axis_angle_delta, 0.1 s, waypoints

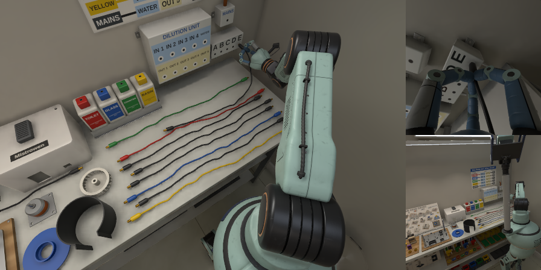R 639 -440 122, 100 0 -8, -8 0 -100, 2, tips 0 -6 133, 9 4 134, -10 5 134. Base. Head -32 58. Camera 28 174 695, 45 -28 -85, -53 -85 0

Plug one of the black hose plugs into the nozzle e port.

position: 0.6 0.0 0.0; rotation: -0.10 0.96 0.27 1.0; gripper: 0.0; thumb: 0.0 0.4 -0.1; index: -0.2 0.0 -0.2; middle: 0.2 0.0 -0.2
base: 0.0 0.0 0.0
head: 0.4 -0.5
